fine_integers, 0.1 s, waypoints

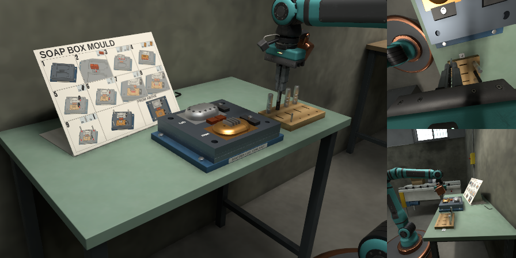R 487 -48 975, 1 -1 -100, 100 -10 1, 5. Camera -72 929 1332, 62 -66 -42, -72 -69 3
48707,-4849,97540,23155,21021,-71,454

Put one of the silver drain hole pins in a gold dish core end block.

49881,2886,98636,23316,21078,-17,0
